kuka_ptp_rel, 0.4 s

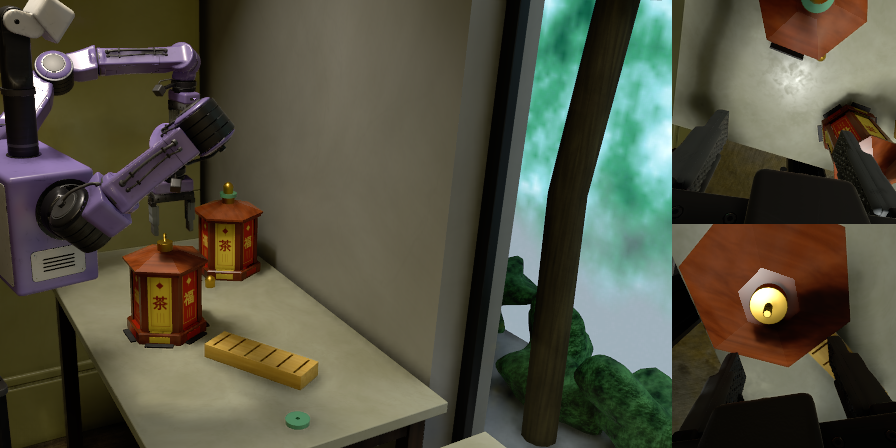R joints 135 27 63 120 -33 -81 22, 366 -46 289, 1 0 -100, 98 -20 1, 75. L joints 140 26 40 65 -5 -113 57, 580 261 437, 0 0 -100, 0 -100 0, 94. Torso joints 803. Base. Camera -452 -1529 885, 64 70 -32, 75 -66 5

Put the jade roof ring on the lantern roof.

R: PTP_REL {A1 0.37, A2 16.58, A3 -8.72, A4 8.19, A5 -9.43, A6 -2.01, A7 -5.35}
R: GRIP(77.6)
L: PTP_REL {A1 0.13, A2 0.23, A3 -0.03, A4 0.20, A5 -0.08, A6 0.05, A7 -0.07}
